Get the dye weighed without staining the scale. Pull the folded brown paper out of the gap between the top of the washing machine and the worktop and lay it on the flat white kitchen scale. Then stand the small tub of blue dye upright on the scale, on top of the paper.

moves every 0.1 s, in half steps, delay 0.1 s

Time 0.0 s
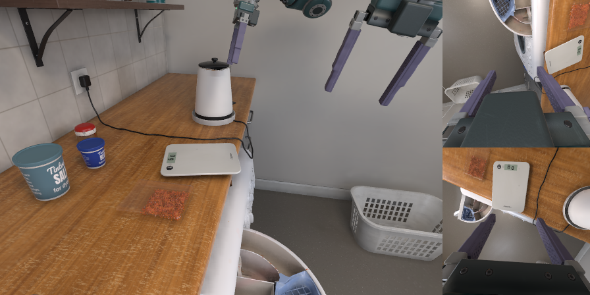C529 R506534430479595477490522597080e569492462 L555531350487597521404483523080e601486299

hold
R499506498499500504500
R496516495500502513492
R496530493501502521500
R494540489502502529487
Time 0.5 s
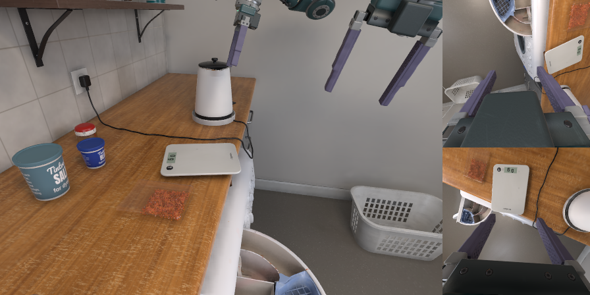C529 R506537429472593477489521597080e573494461 L555531350488597521404483523080e601486299

R494544489502502535500
R494544487500502538487
R496540489500502538500
R500536487500504538495
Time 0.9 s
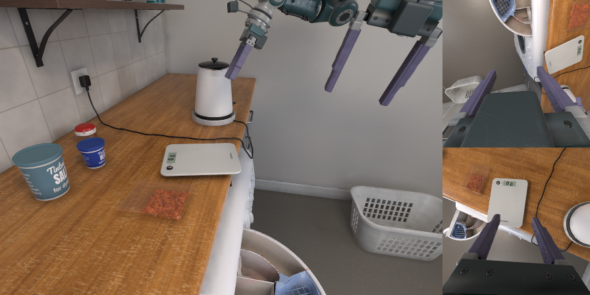C529 R504545427452585477486518597062e585497456 L555531350488597521404483523080e601486299

R502530489500504538500
R504526488501502540495
R509522489501502540500e556498449
R511518490500502538496e547496452
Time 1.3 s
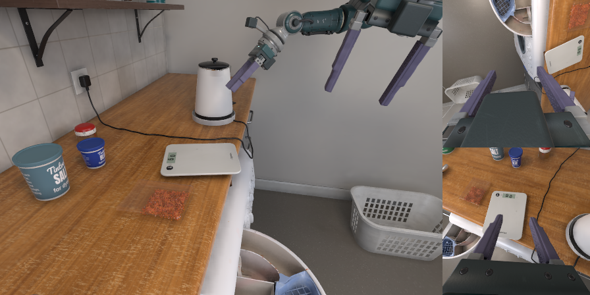C529 R506551424428567479483513598052e602498444 L555531350488597521404483523080e601486299

R515516488500504538500
R518512490500504538495
R522510490502504537500
R525508493502504537494
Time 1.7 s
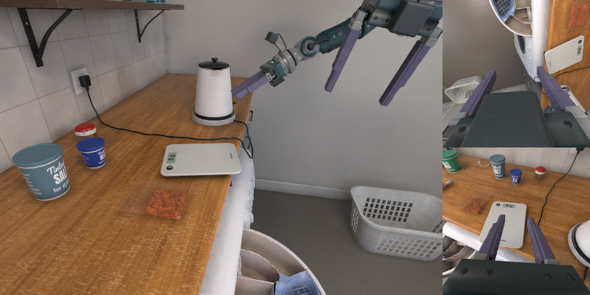C529 R510555422413546481483508598043e607496441 L555531350488597521404483523080e601486299

R531506492500504538500e483500525
R537502491500502538495e475506519
R542500492501502540500e472516505
R543498490500502538500e471524489
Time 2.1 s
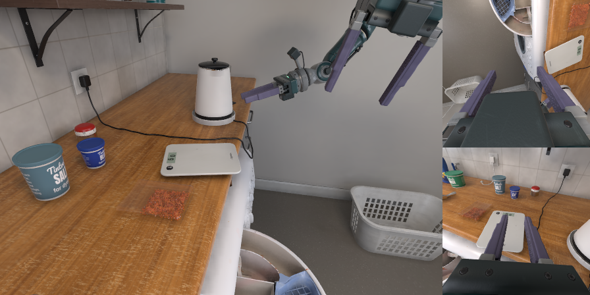C529 R517556420404521483483503599032e603497444 L555531350488597521404483523080e601486299

R537498491500502532500e471526483
R530498494500502525500e475522481
R516498497501502515500e483516487
R506498498500500506497
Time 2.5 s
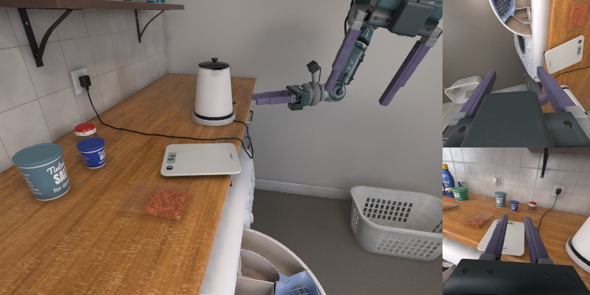C529 R524556419401504484484500599032e598501441 L555531350488597521404483523080e601486299

R500498500501500502497
R500500500500500500497
R500500500500500500497
hold
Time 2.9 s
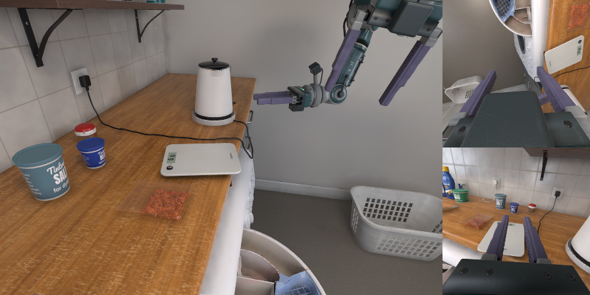C529 R524555419401503484484500599029e598502441 L555531350488597521404483523080e601486299

hold
hold
R500504500 L500502500
R500512500e502510499 L500510500e500510500
R500520500e504520499 L500522500e500522500
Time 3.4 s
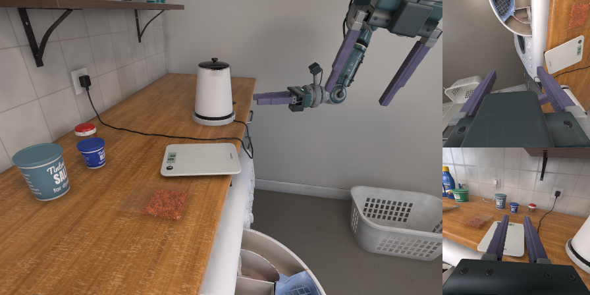C529 R524556419401503484484500599029e598502441 L555531350488597521404483523080e601486299

R500530500e504532501 L500532500e500532500
R500540500e500540500 L500540500e500540500
R500550500e495548498 L500548500e502546499
R500554500e492550494 L500554500e503548501
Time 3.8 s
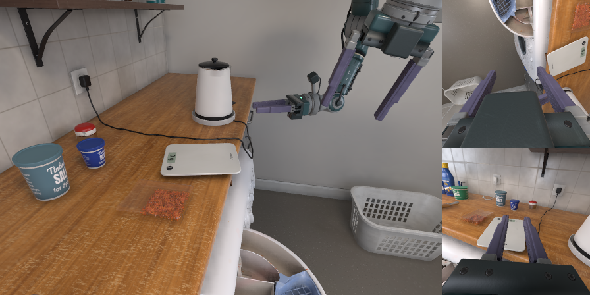C529 R524565419401503484484500599029e597510440 L555540350488597521404483523080e601494299

R500552500e494548496 L500552500e503548501
R500546500e500546500 L500546500e500546500
R500548500e500546500 L500546500e500546500
R501548502e500544500 L500544500e500544500
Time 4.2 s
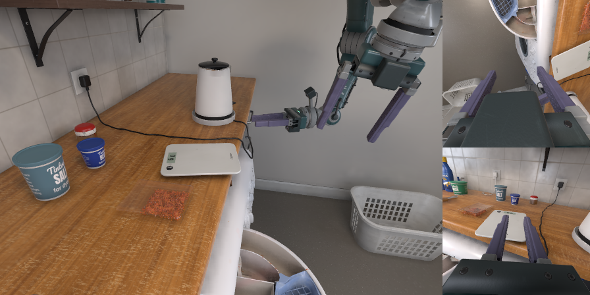C529 R524573419401503484484500599029e597518440 L555549350488597521404483523080e601502299

R500544500e503544501 L500544500e500544500
R500542500e503544503 L500544500e500546500
R500546500e501544502 L500544500e500546500
R500546500e500546500 L500546500e500546500
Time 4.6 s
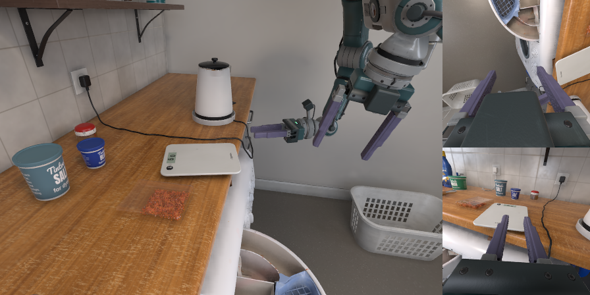C529 R524583419401503484484500599029e597527440 L555559350488597521404483523080e601511299

R500546500e500546500 L500546500e500546500
R500546500e500546500 L500546500e500546500
R500546500e500544500 L500544500e500544500
R500544500e500542500 L498542501e500544500
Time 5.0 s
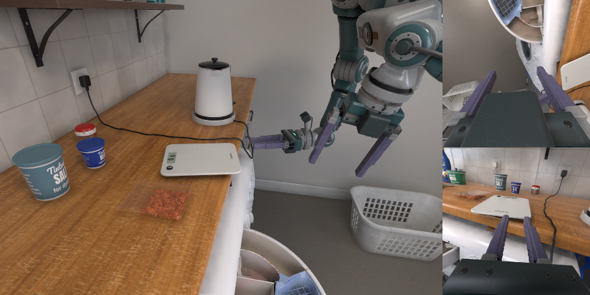C529 R524593419401503484484500599029e597537440 L555568350488597521404483523080e601521299

R500542500e503542501 L500542500e500544500
R500544500e503544501 L500544500e500544500
R500546500e500544500 L500546500e500544500
R500544500e500544500 L500544500e500544500
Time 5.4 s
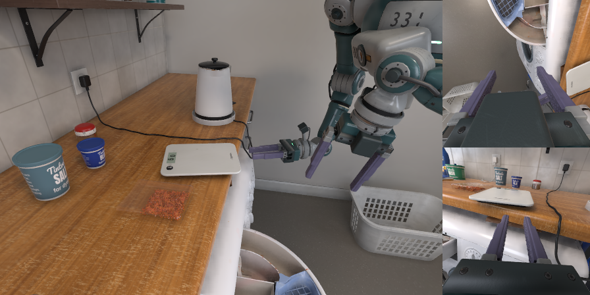C529 R524602419401503484484500599029e597546440 L555577350488597521404483523080e601530299

R500544500e500544500 L500544500e500544500
R500540500e503540503 L500540500e500542500
R500534500e509536508 L500534500e497540499
R500522500e511526507 L500522500e496530499
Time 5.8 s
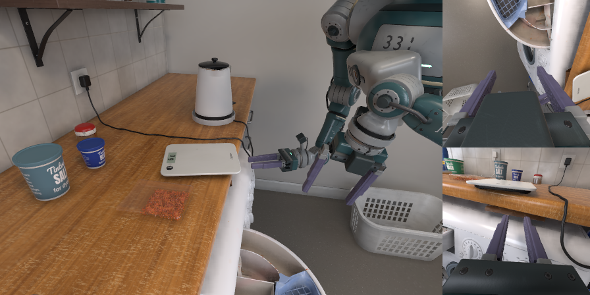C529 R524611419401503484484500599029e597557440 L555587350487597521404483523080e601541299

R500510500e506514504 L500510500
R500504500
L500502500
hold
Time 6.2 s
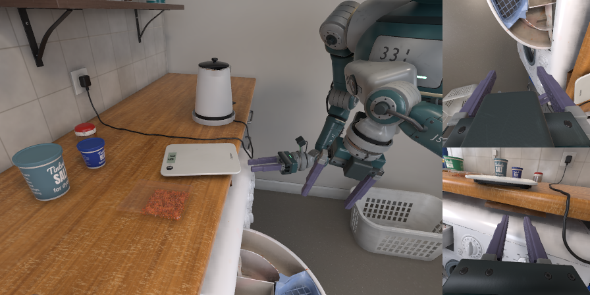C529 R524612419401503484484500599029e598558441 L555588350487597521404483523080e601543299

hold
R484500495
R466500488499500498500e479506505
R458500487e474508505
R461502490
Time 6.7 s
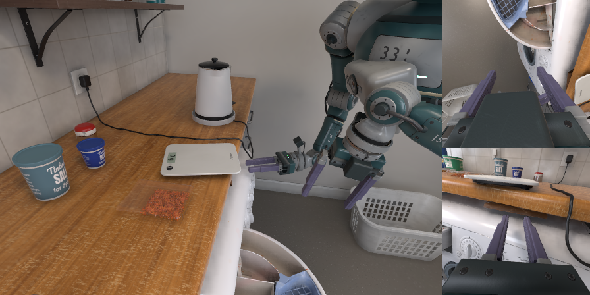C529 R519612417401504484484500599029e595559442 L555588350487597521404483523080e601543299

R465502495
R465502497
R467500496
R467500496
